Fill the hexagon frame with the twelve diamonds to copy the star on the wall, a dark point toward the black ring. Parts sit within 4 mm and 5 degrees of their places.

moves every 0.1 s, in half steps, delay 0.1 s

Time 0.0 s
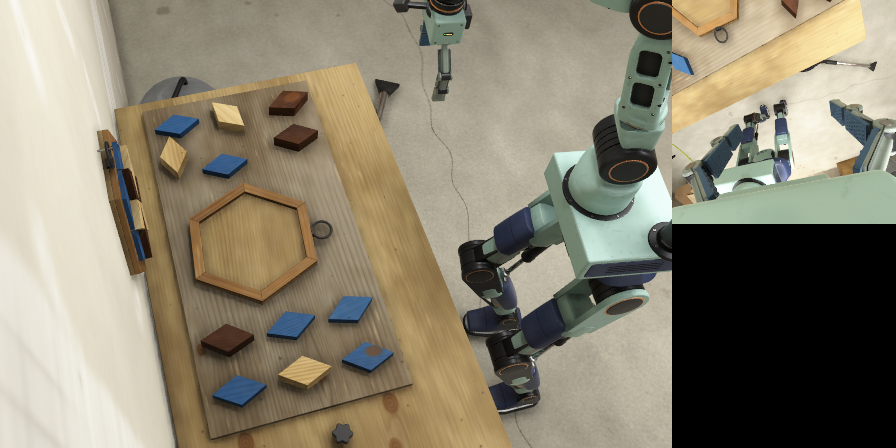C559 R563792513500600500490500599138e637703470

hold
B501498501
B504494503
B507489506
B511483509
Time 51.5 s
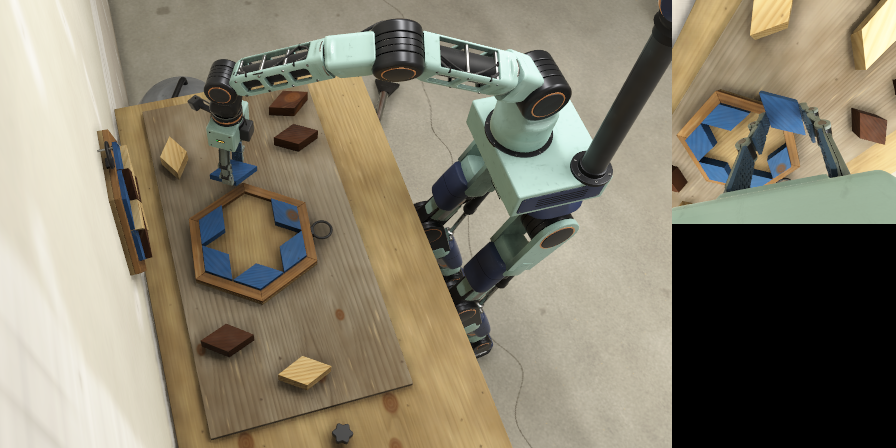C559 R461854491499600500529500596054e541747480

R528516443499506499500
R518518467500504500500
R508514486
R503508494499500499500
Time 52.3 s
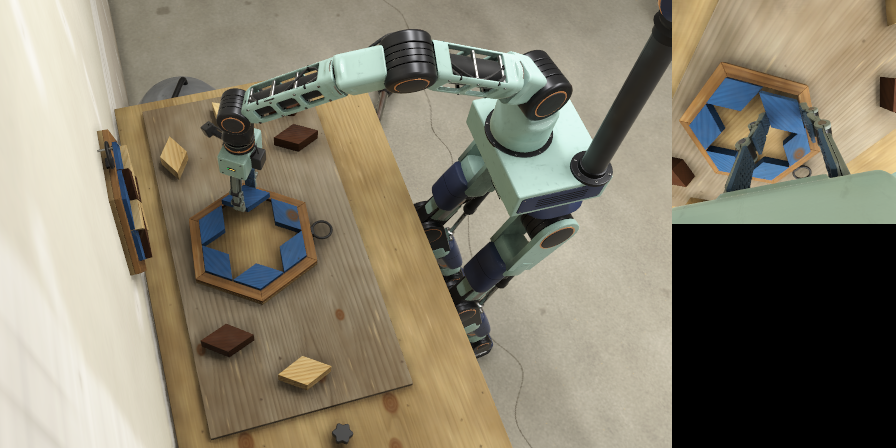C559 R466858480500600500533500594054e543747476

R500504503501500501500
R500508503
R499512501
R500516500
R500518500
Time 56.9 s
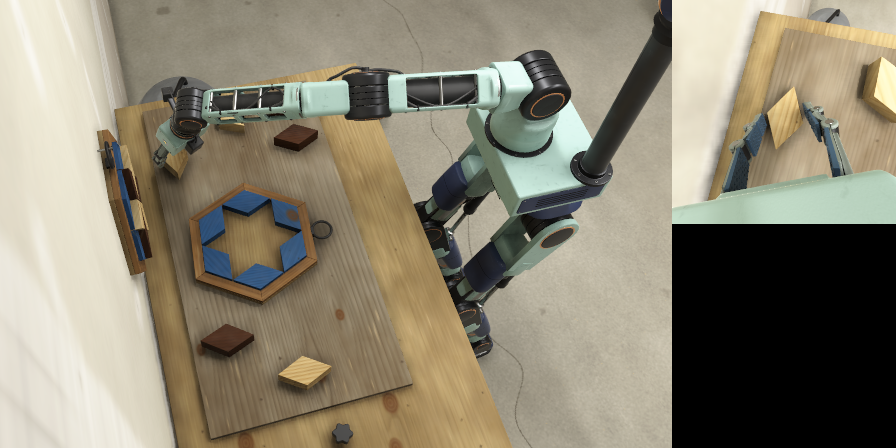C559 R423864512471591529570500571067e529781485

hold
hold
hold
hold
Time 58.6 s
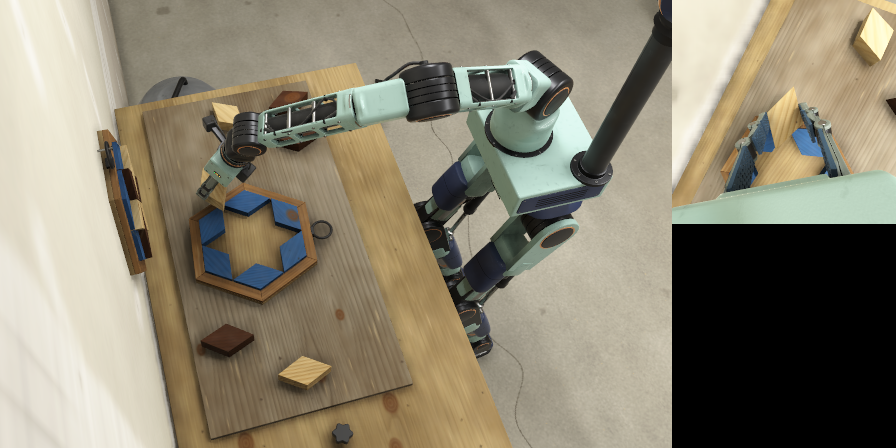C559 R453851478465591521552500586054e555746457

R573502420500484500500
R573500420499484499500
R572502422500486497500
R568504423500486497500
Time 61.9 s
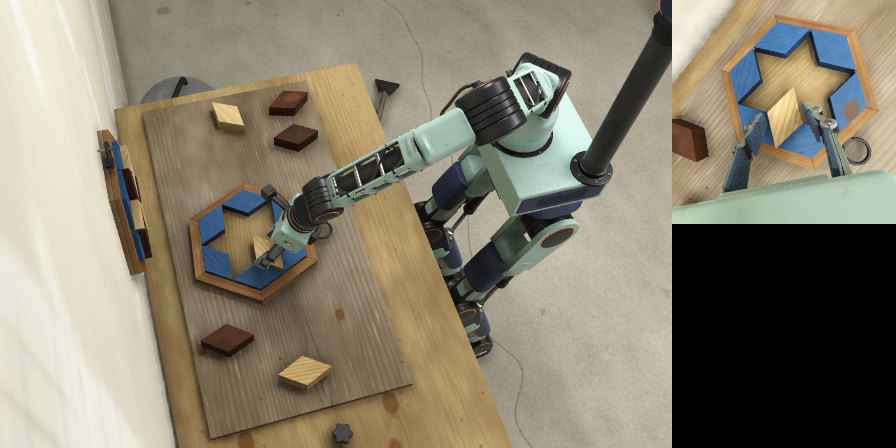C559 R481858447461591513533500594074e575738445

R510468569496498490500
R513482589496500487500
R513490598497500486500
R515498599496498484500
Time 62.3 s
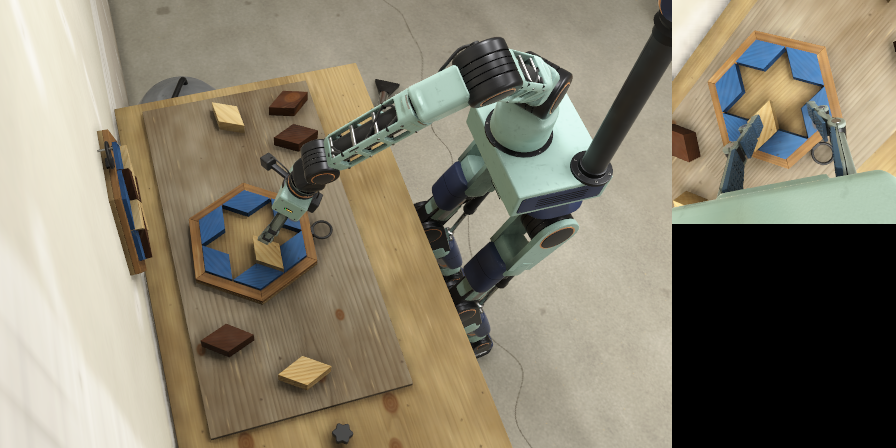C559 R483854465469594510532500595079e570729459

R516500598494498486500
R516500600496500484500e473482567
R515500599496500484500e475490562
R513500598497498486500
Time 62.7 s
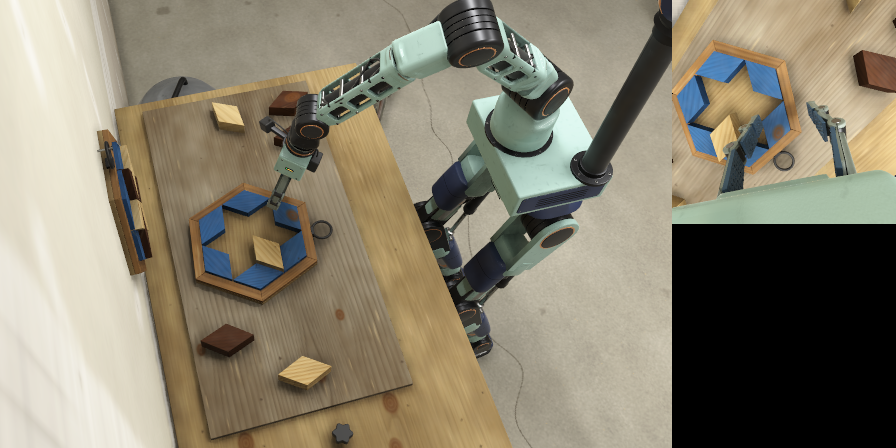C559 R487854487479598506531500595079e564724475

R515500599497498486500
R515500599496500487500
R516502600494500486500
R516502600496498484500
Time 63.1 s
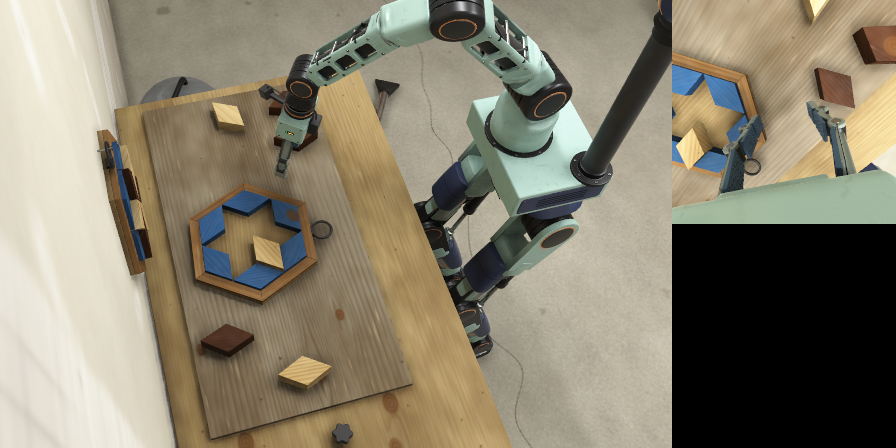C559 R490854508489599503530501595079e559724489

R515506596497498486500
R510512583497500489500
R510518569499500490500
R507520544
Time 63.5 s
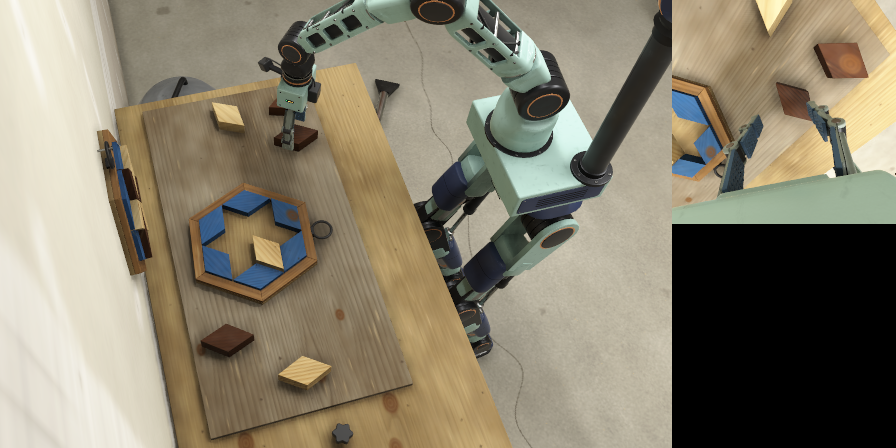C559 R493856527498600500530500596079e554727499

R503518517500500497500
R501510504
hold
R500500500
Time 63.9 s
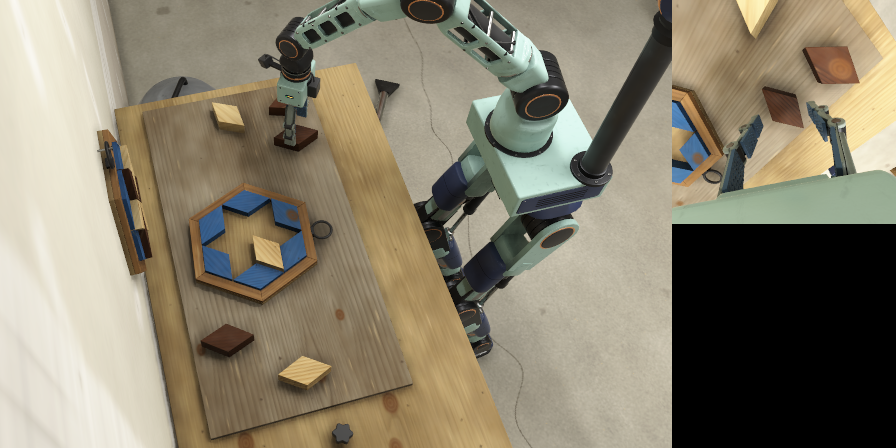C559 R494859529500600500529500596079e552729501

hold
hold
R499512501
R499524501
R499528501
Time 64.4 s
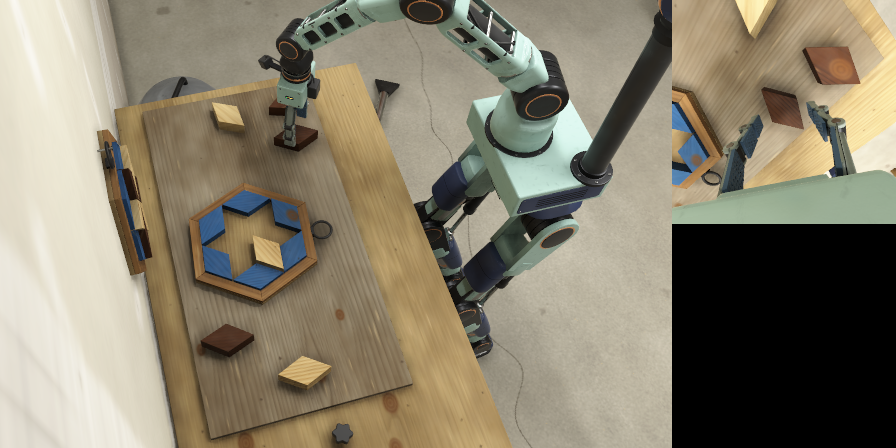C559 R494861529500600500530500596079e551730501

R499524501500500500488
R499518501
R500512500
R500504500
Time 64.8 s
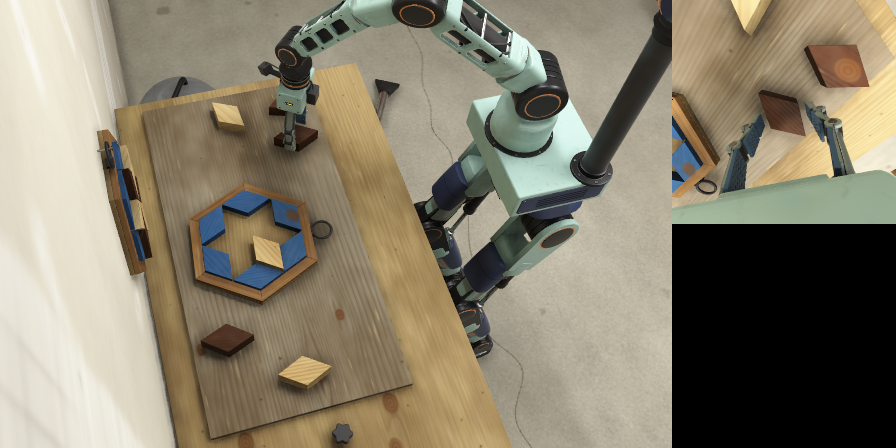C559 R493865530500600500530500596067e548733502

hold
R500500500500500500480
hold
hold
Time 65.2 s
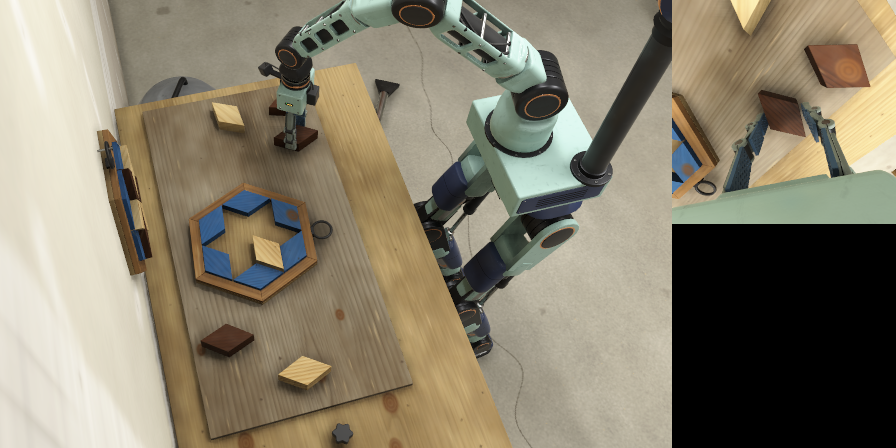C559 R493865530500600500530500596054e548733502

hold
hold
hold
R500480500500500500490
R499460496500498500500
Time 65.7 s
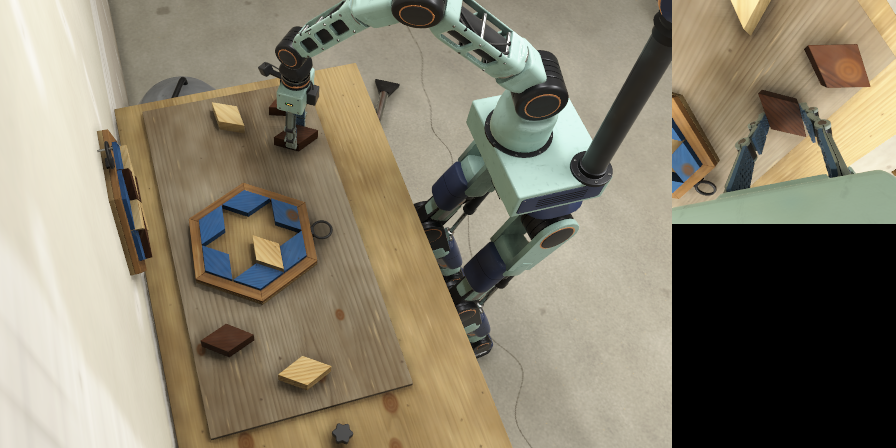C559 R493865530500600500530500596054e549732502

R491444475500492500500
R486440452500484500500
R476452425501474499500
R471472407501468499500
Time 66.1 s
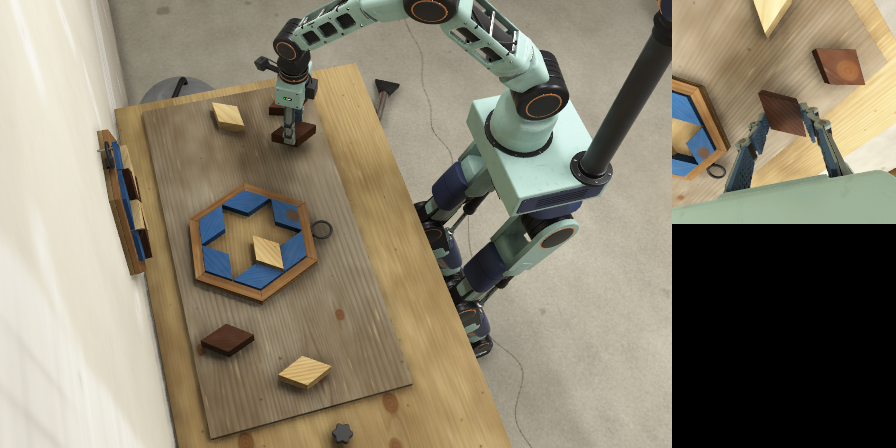C559 R491853522499600500521500598054e555727497

R467490397500464500500e497508455
R466498393500464500500
R468502393500464500500
R467502394499464501500
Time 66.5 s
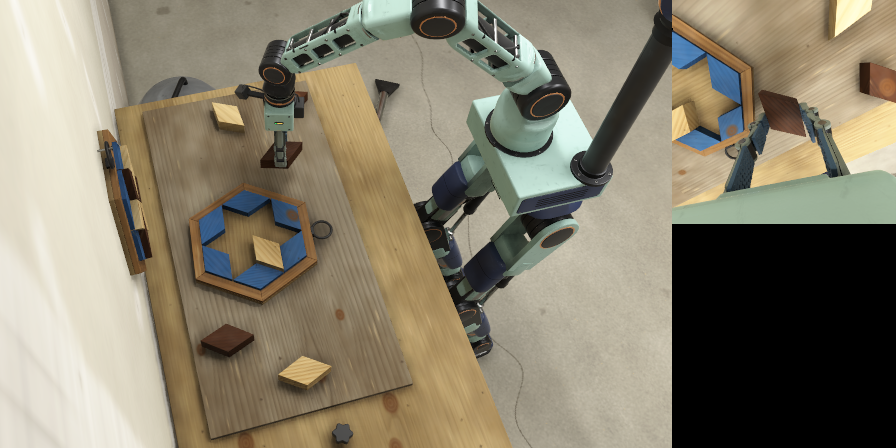C559 R485851503500600501498499600054e554728489

R467500394497464500500
R466498393499464501500
R467500394500464500500
R468500395500464500500
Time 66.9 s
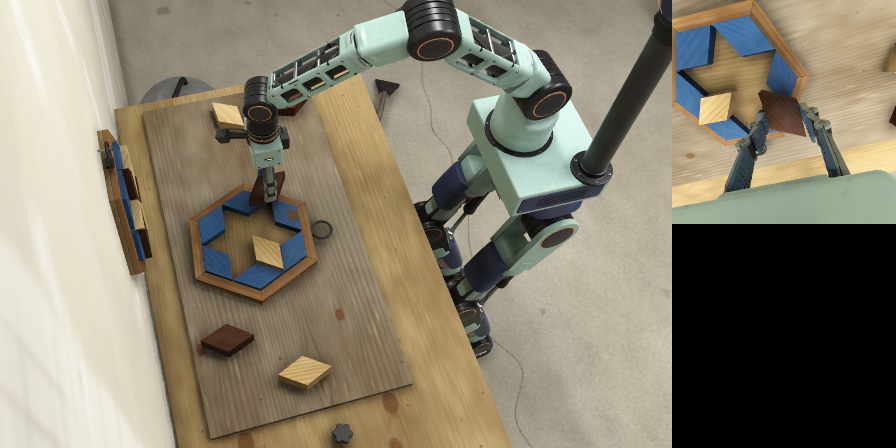C559 R476851477500600501467499595054e550736480

R467502394499464501500
R467504397499464501500
R471506407499468501500
R476508425499474501500
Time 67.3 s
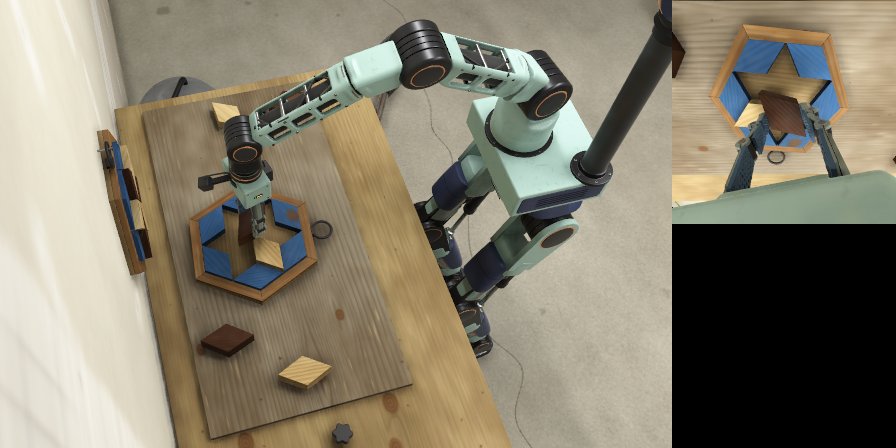C559 R469851454500600501443499582054e546746472

R484510451499484501500
R491510475497492500500
R497506492
hold
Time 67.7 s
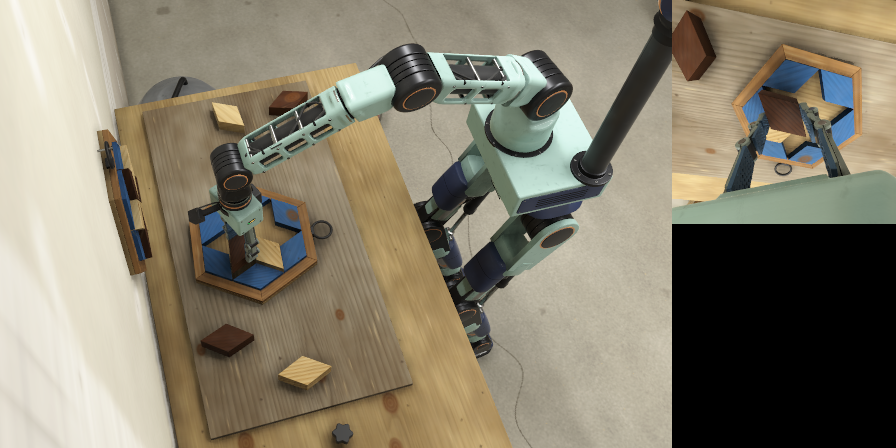C559 R466853445500600501435500576054e544751470

hold
hold
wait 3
R499502501501500501500
R499506501
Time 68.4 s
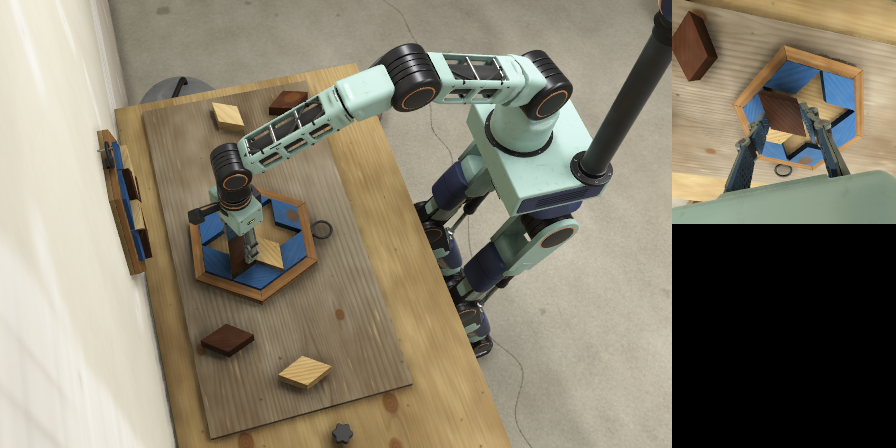C559 R466853445500600500435500576054e544751470

R499510501500500503500
R499514501
R500518500
R500522500
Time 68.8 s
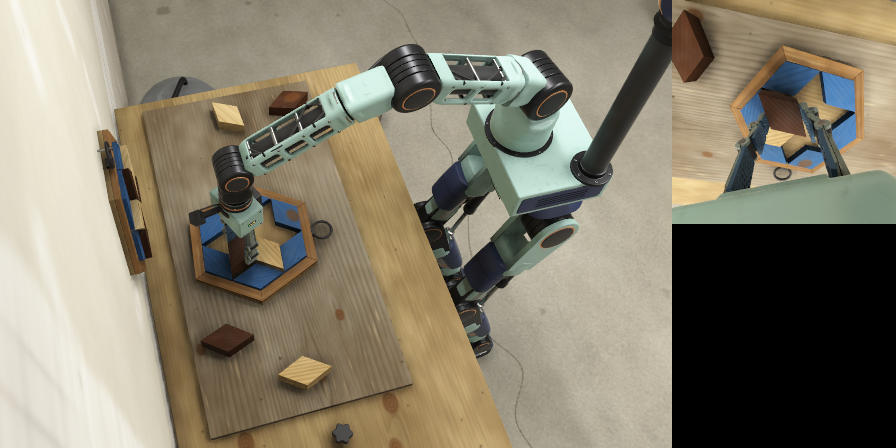C559 R466856445499600500435499576054e543751469

R500524500
R500522500
R500518497
R499512496
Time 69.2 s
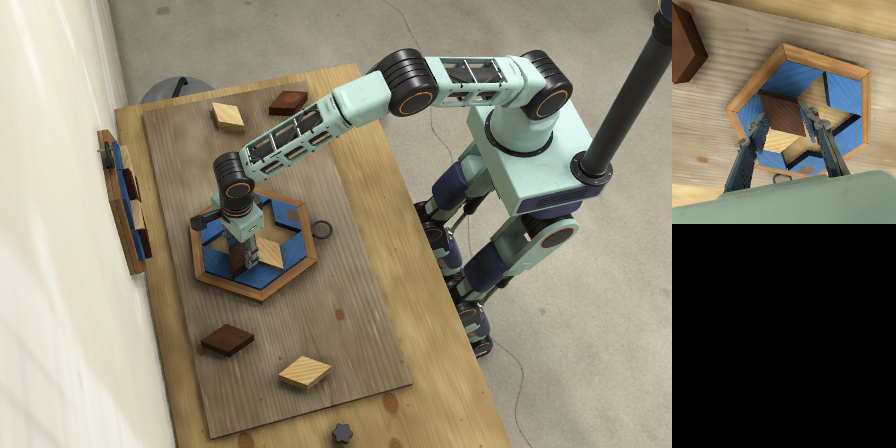C559 R466861445499600500435499576054e542754469

R499510496
R500508497500500500510
R500504500500500500509
hold
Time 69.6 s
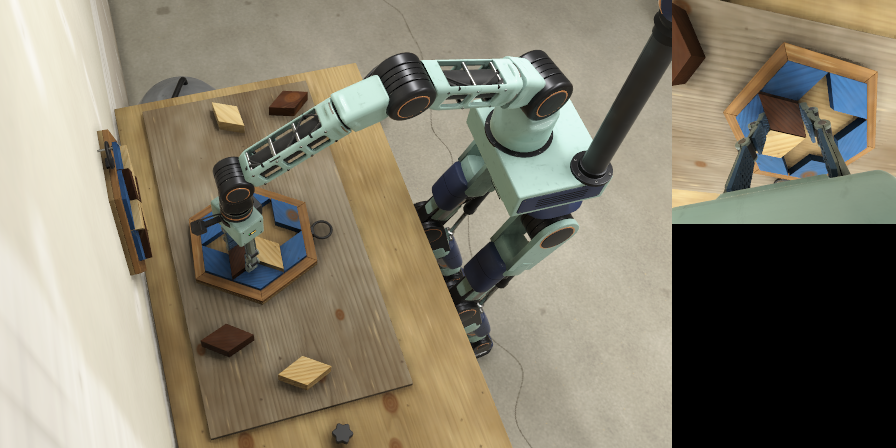C559 R466863444499600500435499576056e542755468

hold
hold
hold
R501482499500500500506
R500466492500500500516
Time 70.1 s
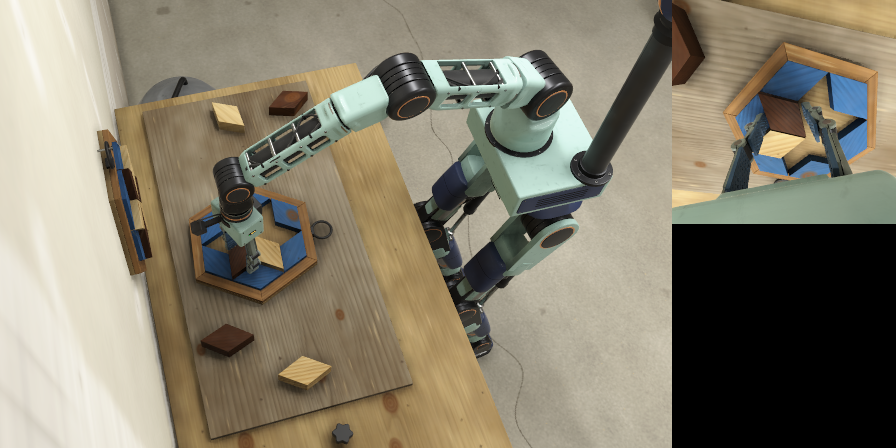C559 R466863444499600500435499576063e542754469

R497458466497502503500
R494464441494502506500
R493476419493502507500
R493490411493502507500
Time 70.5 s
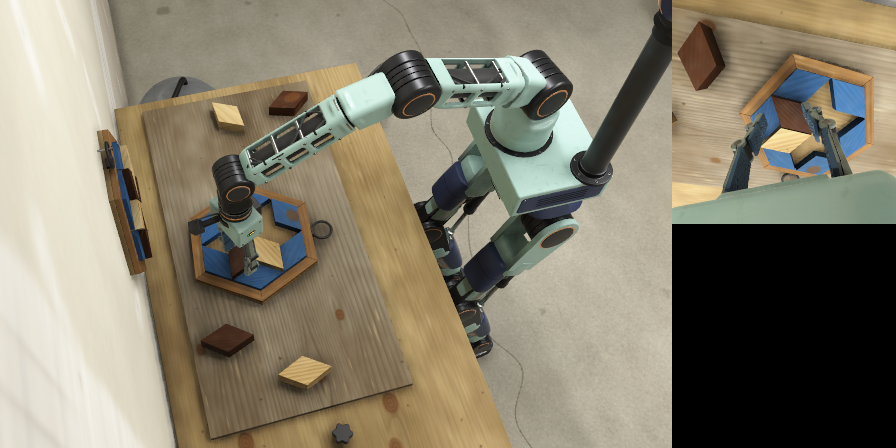C559 R465854435496600497435499576065e544753465

R491498407493502510500
R491500407493502510500
R491502407492502509500
R491506410492502509500
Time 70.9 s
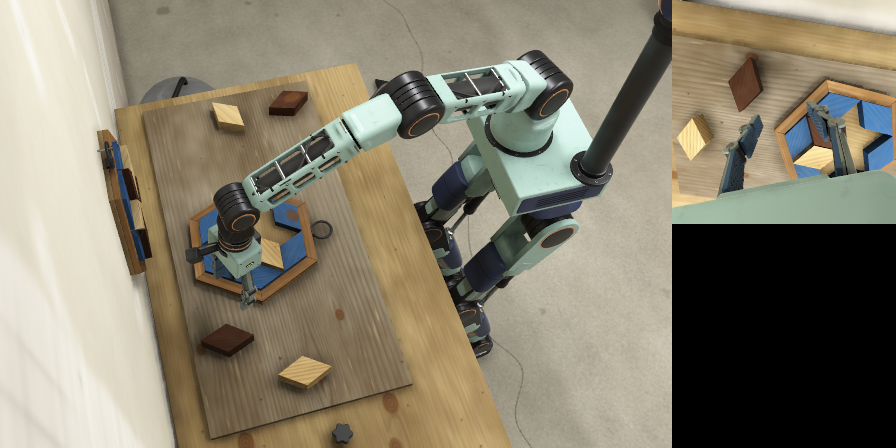C559 R463854415489599493437499578079e545761458

R493512422492502509500
R494516435493502507500
R494518460494502506500
R496516482
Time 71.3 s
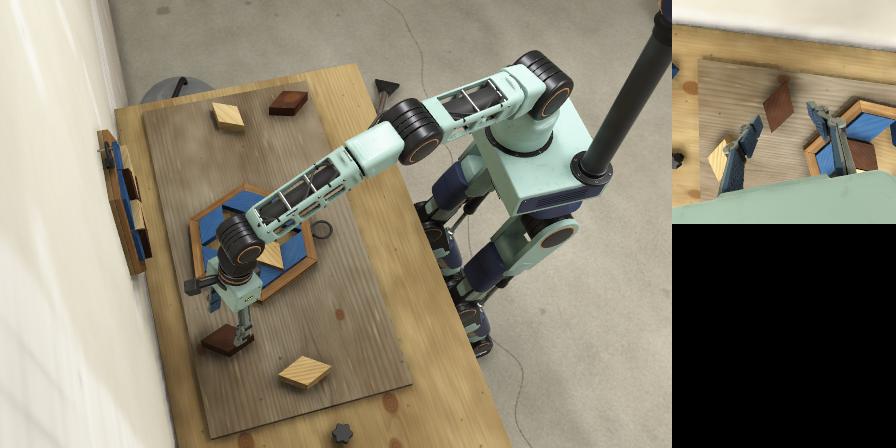C559 R461856400485598489438499579079e545769453

R500508494
hold
hold
hold
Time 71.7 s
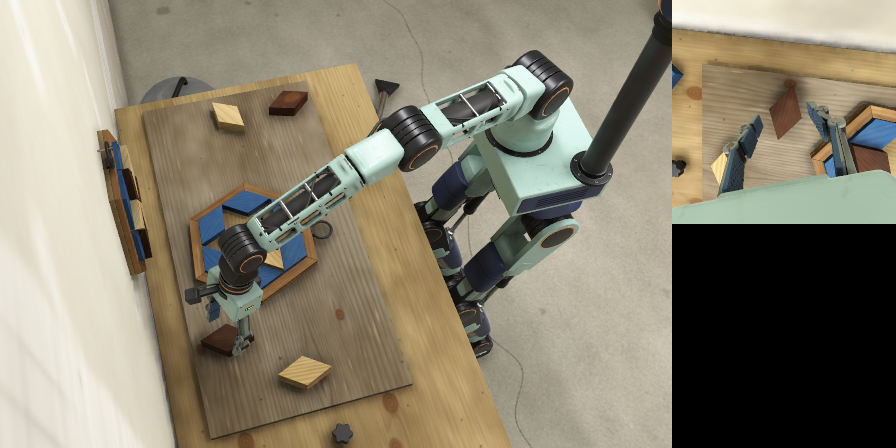C559 R461858398483598487438500579079e546770452

hold
R499510501
R499522501
R500528500
R500526500500500500488
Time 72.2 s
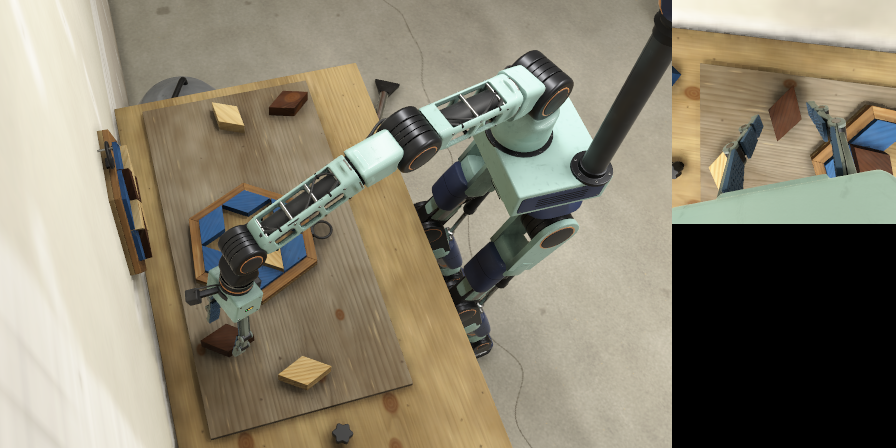C559 R461861398483598487438500579079e545773452

R500518500
R500510500
hold
hold
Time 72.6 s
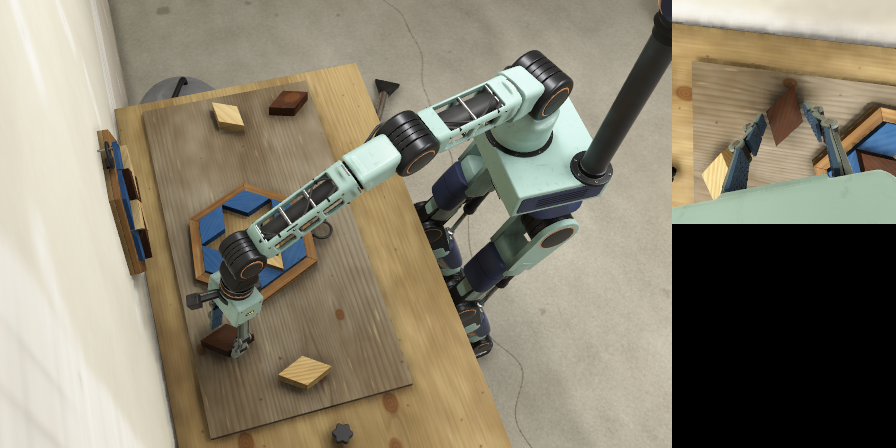C559 R461864398483598487438500579067e545774452

R500500500500500500480
hold
hold
hold
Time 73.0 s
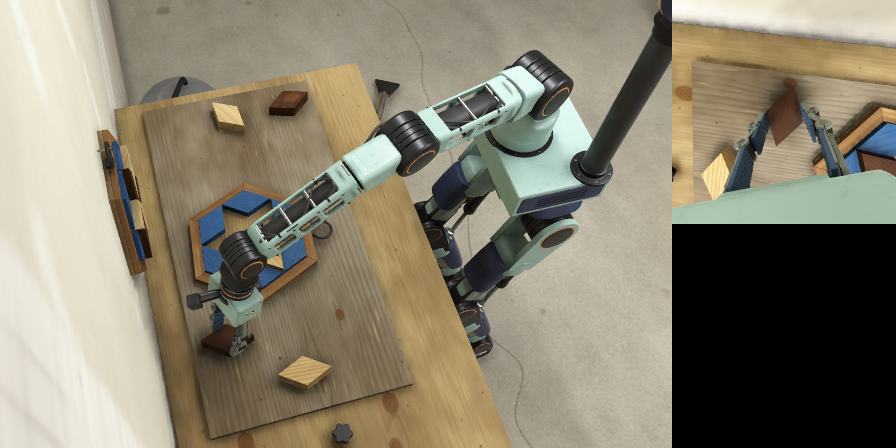C559 R461864398483598487438500579054e545774452

hold
hold
R500502500501500499490
hold
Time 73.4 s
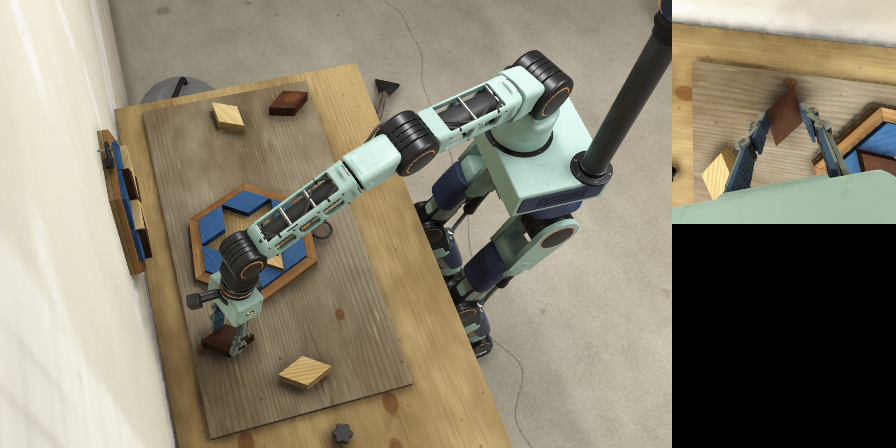C559 R461864398484598488438500579054e545775452

R501502501500500500500
hold
hold
hold
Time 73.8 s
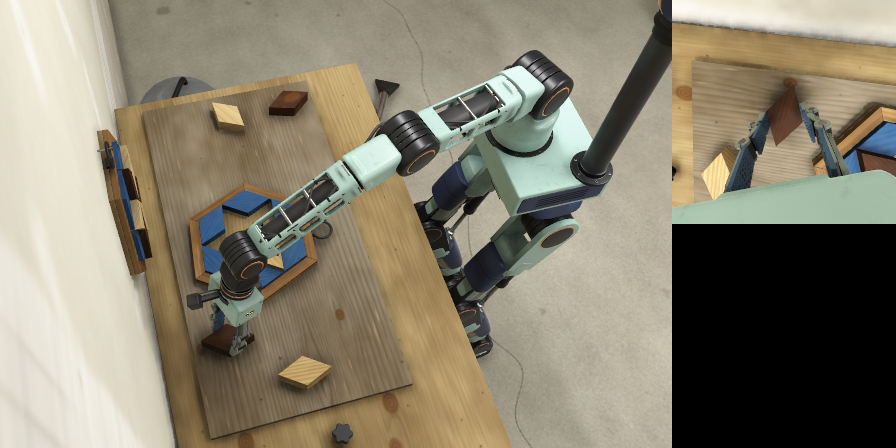C559 R461864398483598487438500579054e545774452

hold
R500482500
R501462504
R509440525
R517436551e523402520
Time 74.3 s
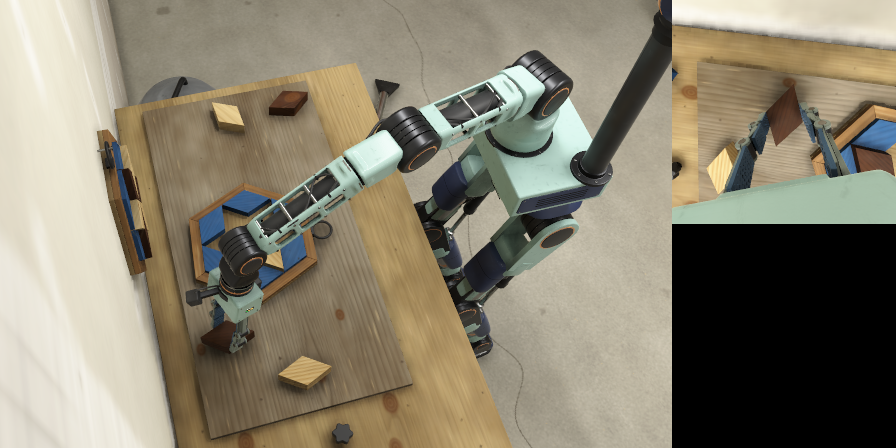C559 R462858400483598488438499579054e546767453

R526448579e530390532
R534472596501498499500
R539490606
R540496610501498499500
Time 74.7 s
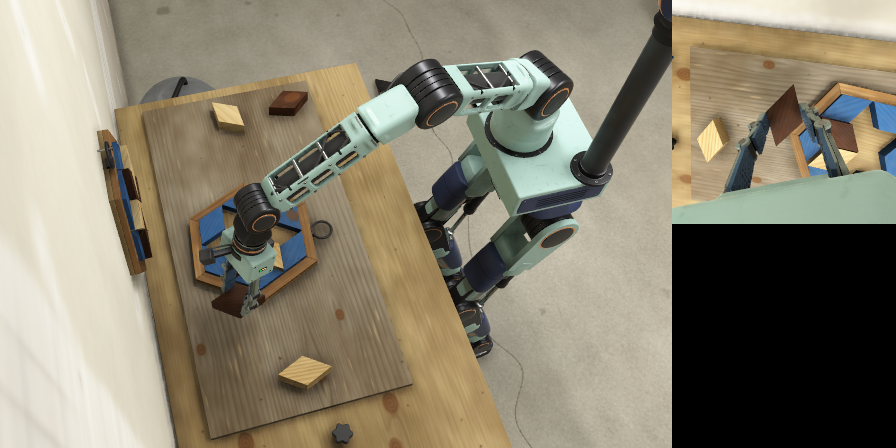C559 R469850420483598487438499578054e553744462

R540500607
R537500607500498497500
R539500606
R537502604501498499500
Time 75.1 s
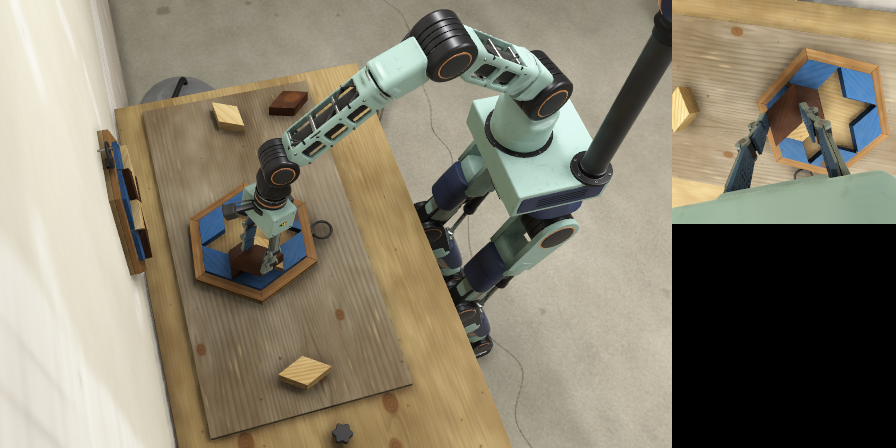C559 R477850443483598486437500577054e557731475

R534504593
R527508578501498499500
R517512551
R509510525
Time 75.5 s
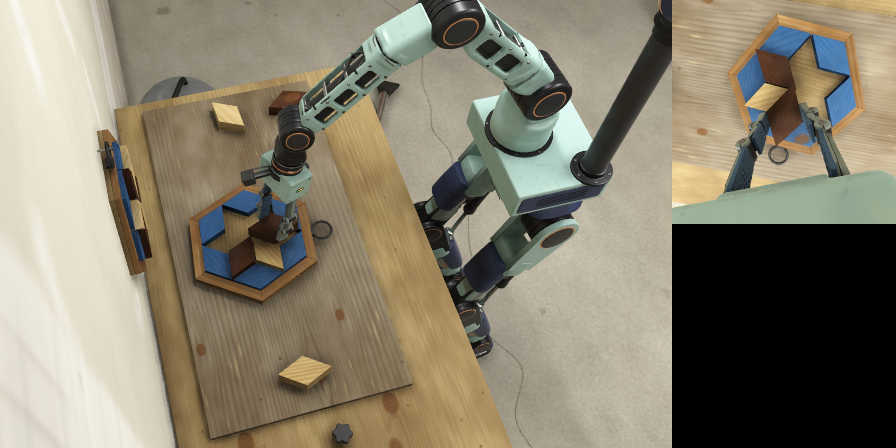C559 R483852460483598486435500576054e559725485

R504506510
R500502503501500499500
R500500500
hold
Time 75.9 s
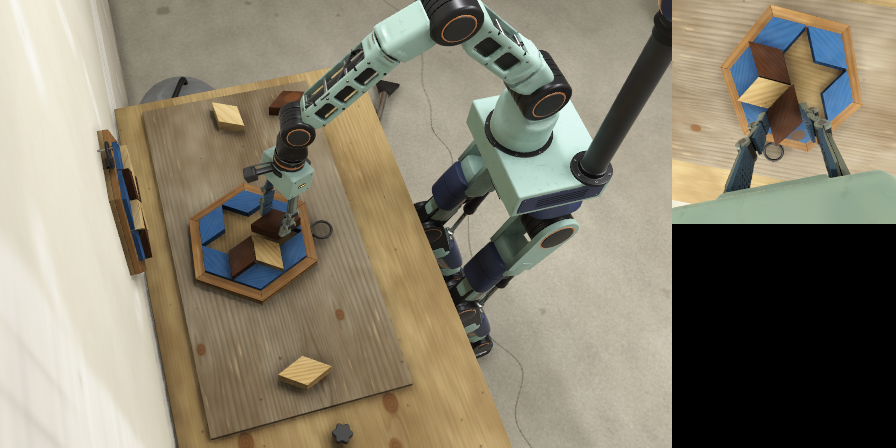C559 R484853461484598487435500576054e559725485

hold
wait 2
R500504500
R500508497497498500500
R500510497
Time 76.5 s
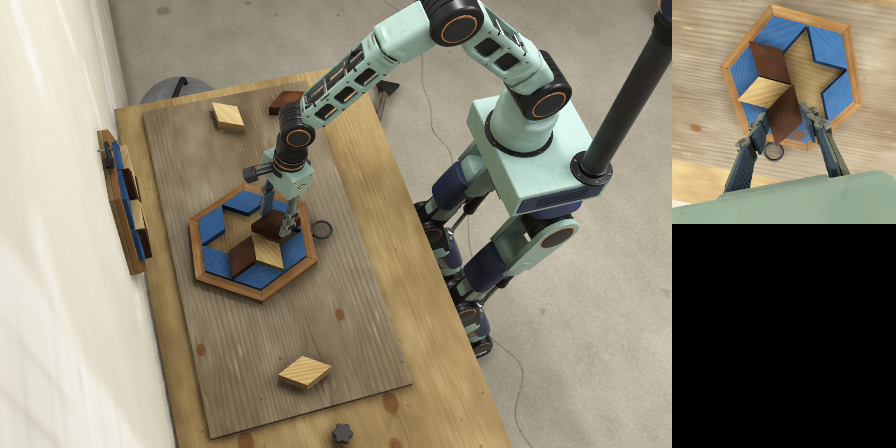C559 R484853461484598487435500576054e558726485

R500512500
R500518500
R500522500
R500524500
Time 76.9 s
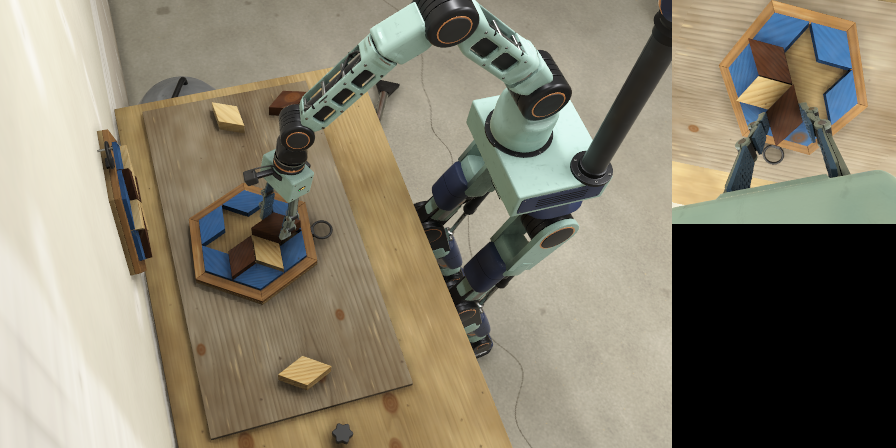C559 R484857461484598486435501576054e556728485

R500524500
R503518500
R506512500
R503508500
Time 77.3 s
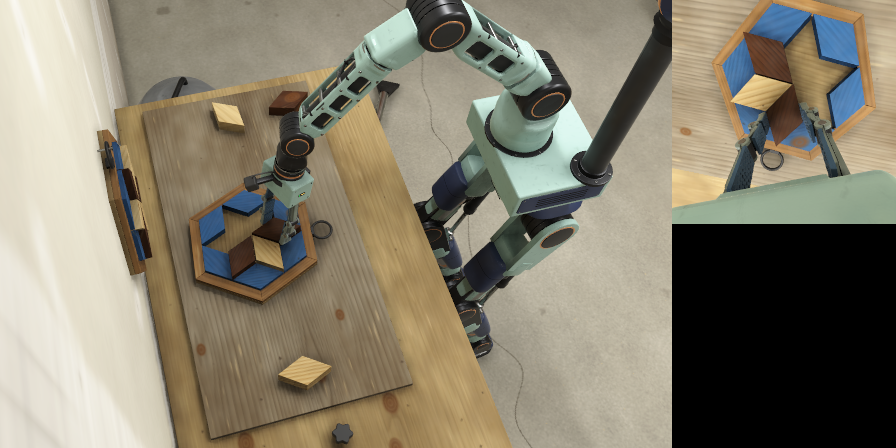C559 R484861461484598486435501576054e554729485

R501508499500500500510
R501506501501498499509
hold
R500498500500500500500
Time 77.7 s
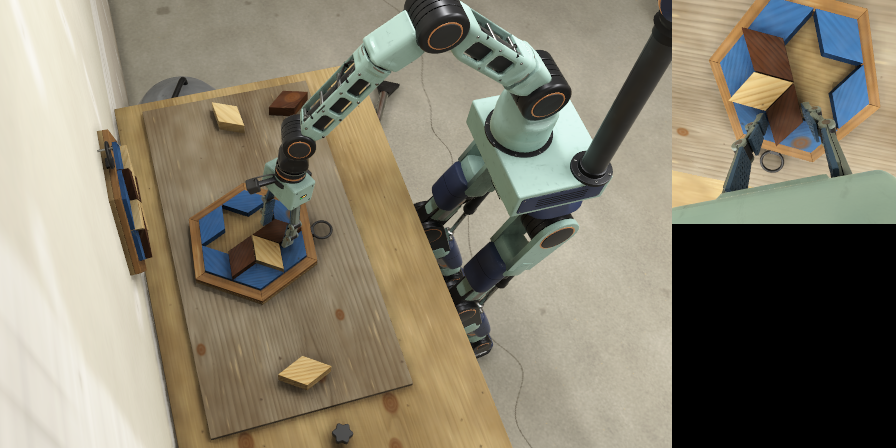C559 R485863461485598486434500575063e554730485

hold
hold
hold
R500480497500500500506
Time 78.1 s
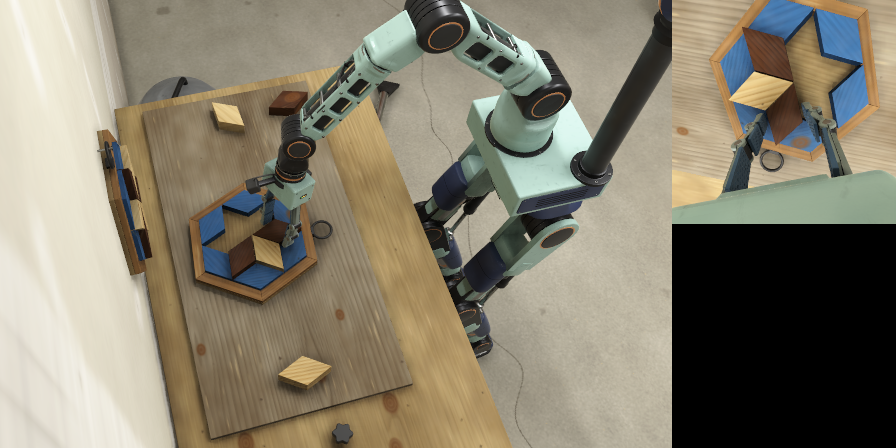C559 R485862461484598486435500576063e554730485

R501462487500500500516
R510458456503500497500
R515470422504500496500
R521482397506500494500
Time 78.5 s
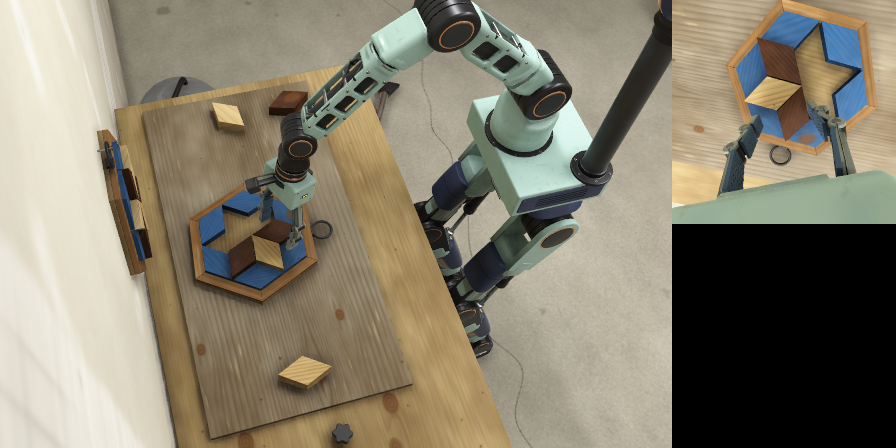C559 R486855451486598487434501576079e558727480

R522492392507502493500
R524498391506502494500e515526425
R524502391506500494500
R524502391506500494500
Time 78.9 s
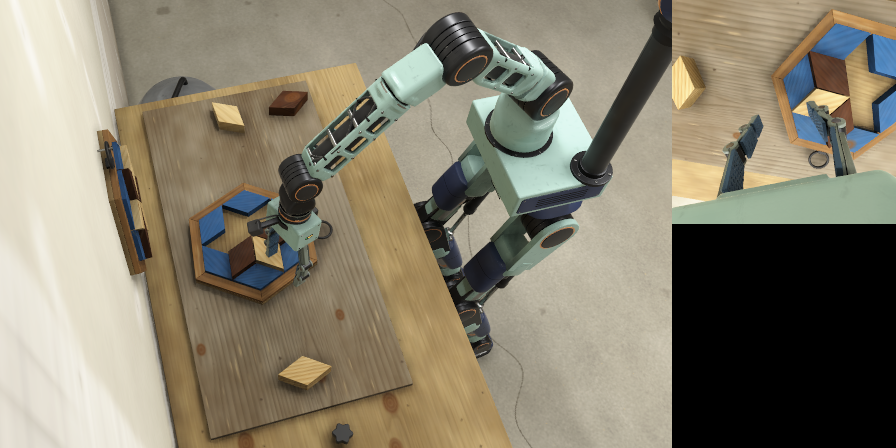C559 R491854428491599492435500576079e562732464

R522500392506500494500
R522500392504500496500
R522500390503500494500
R521504391504500493500
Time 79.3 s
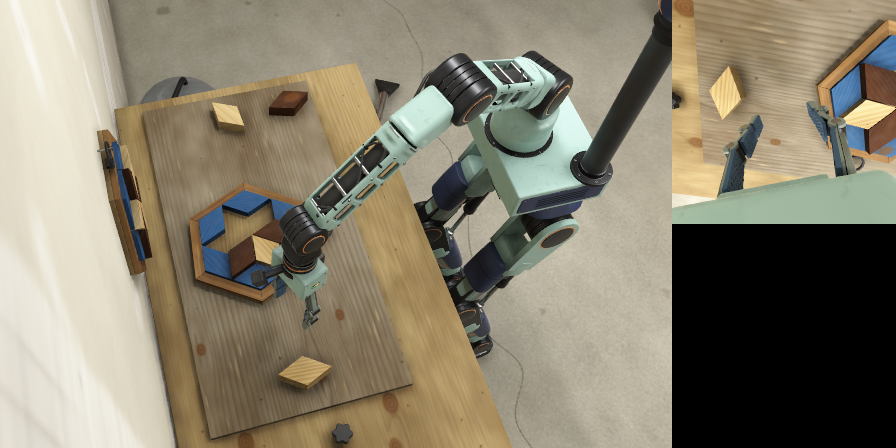C559 R496853404495600496435500576079e563742451

R521506394504500493500
R519512407504502496500
R517518424
R510522453500500497500
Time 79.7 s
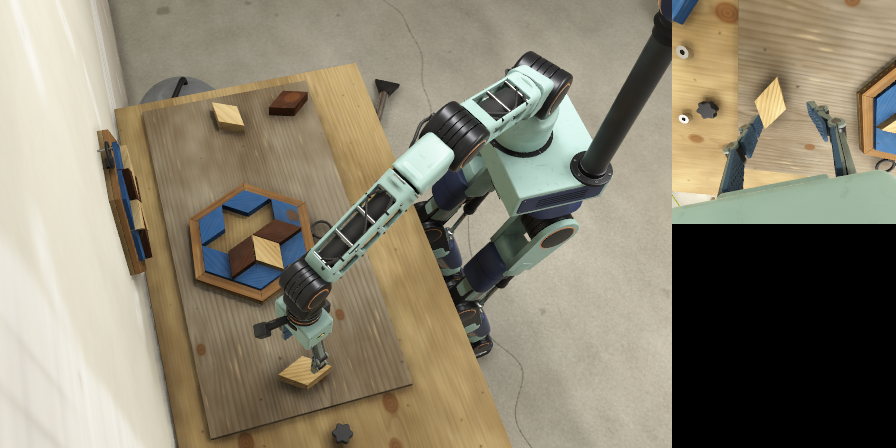C559 R500856383499600500436499577079e562759440

R503518480
R499510493
hold
R500500500
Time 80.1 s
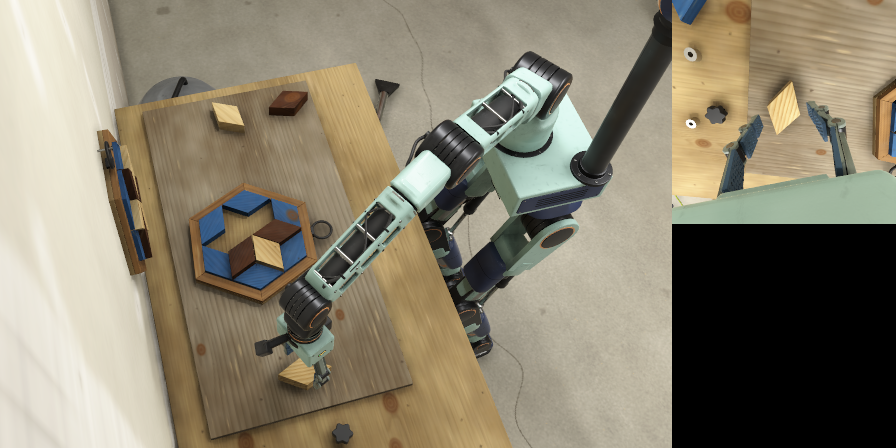C559 R501858380500600500436500577079e561763439

hold
hold
hold
R500512500501500501500
R500522500
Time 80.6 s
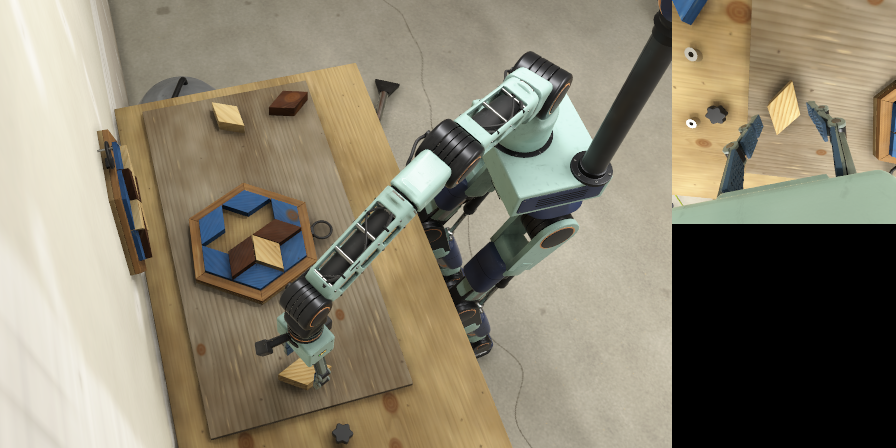C559 R501859381500600500436500577079e561763439

R500528500
R500524500499500501488
R501520501
R500510500
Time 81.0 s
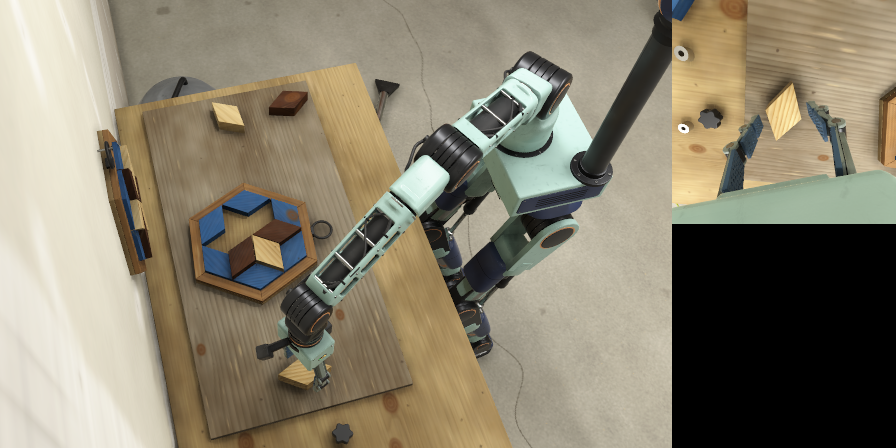C559 R501864381499600500436500577076e561765438

R500504500
hold
R500500500500500500480
hold
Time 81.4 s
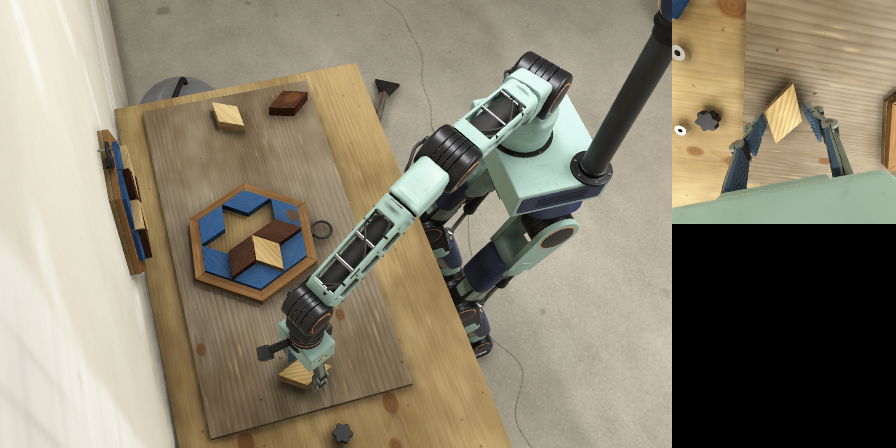C559 R501865381499600500436500577065e561765438

hold
hold
hold
hold
R501484501500500500490
